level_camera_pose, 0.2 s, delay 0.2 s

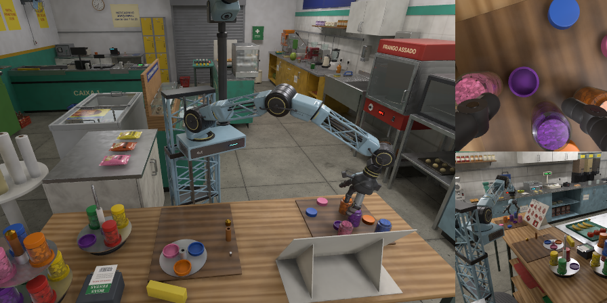R 543 762 975, -27 96 8, 29 0 96, 66, tips 0 -46 176, 30 125 157, 0 44 178, -30 125 157. Base. Camera 899, 0 45 89, 100 0 0
R636690494473596508529500596066t500500500i500500500m500500500r500500500 B500500500

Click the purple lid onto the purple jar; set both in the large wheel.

R634691494469595491474500597066r500500501
